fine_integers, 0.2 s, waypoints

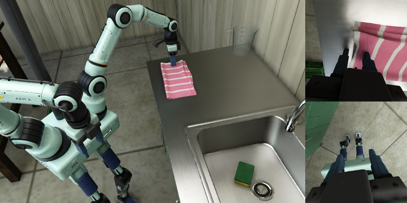R 275 -98 1092, 0 0 -100, 0 -100 0, 59. L 109 633 925, 3 -4 -100, 65 -75 5, 35. Camera 792 -337 1733, -50 54 -68, 80 59 -12
27481,-9844,109202,-31398,-38,-2,5903,10901,63285,92541,28995,10810,206,3464

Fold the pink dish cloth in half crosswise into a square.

27488,-9827,109197,-31397,-37,-4,5903,10908,63262,92136,28992,10837,211,2664
